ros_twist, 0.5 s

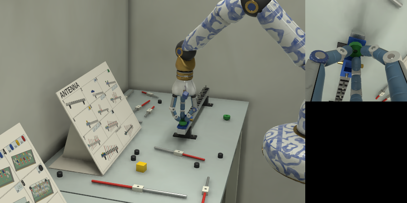R 528 -86 100, 1 -1 -100, 97 -25 1, 15, tips 0 -16 147, 14 9 147, -12 7 146. Base. Camera 197 1489 713, 26 -91 -33, -96 -28 2

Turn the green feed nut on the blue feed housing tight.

twist: {linear: {x: -0.001, y: 0.001, z: 0.001}, angular: {x: 0.01, y: 0.00, z: -1.98}}
gripper: {position: 0.022}
thumb: {thumb_x: 0.000, thumb_y: 0.000, thumb_z: 0.000}
index: {index_x: 0.000, index_y: -0.002, index_z: 0.000}
middle: {middle_x: -0.007, middle_y: 0.003, middle_z: 0.001}
cmd_vel: {linear: {x: 0.000, y: 0.000}, angular: {z: 0.000}}
